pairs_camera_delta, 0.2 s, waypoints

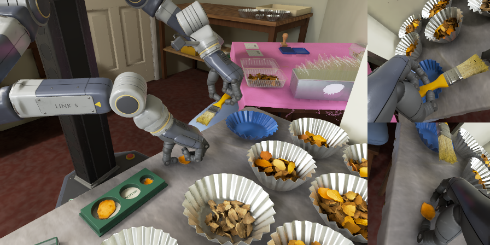R 4 99 637, 2 86 51, 96 -16 24, 22, tips 16 21 106, 17 73 107, 6 44 74, -10 40 66, -21 39 59. L 110 -51 704, 2 86 51, -80 -29 52, 4, tips 18 -33 107, 18 -58 108, 6 -45 62, -10 -43 56, -22 -42 51. Base. Camera 405, -2 -86 -51

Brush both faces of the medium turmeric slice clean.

R: position x=+0 y=+1 z=+0 rotation rx=+0.0 ry=+0.6 rz=+0.6 grip=-5 thumb thumb_x=+1 thumb_y=+4 thumb_z=+0 index index_x=+0 index_y=-4 index_z=+1 middle middle_x=+0 middle_y=+0 middle_z=+0 ring ring_x=+0 ring_y=+0 ring_z=-1 little little_x=+0 little_y=+0 little_z=+0 | L: position x=+0 y=+0 z=+0 rotation rx=-0.1 ry=+0.4 rz=+0.0 grip=-4 thumb thumb_x=+1 thumb_y=-7 thumb_z=-3 index index_x=+1 index_y=+7 index_z=-4 middle middle_x=+0 middle_y=+1 middle_z=+1 ring ring_x=+0 ring_y=+0 ring_z=+0 little little_x=+1 little_y=+1 little_z=+1 | base forward=+0 left=+0 turn_left=+0.0
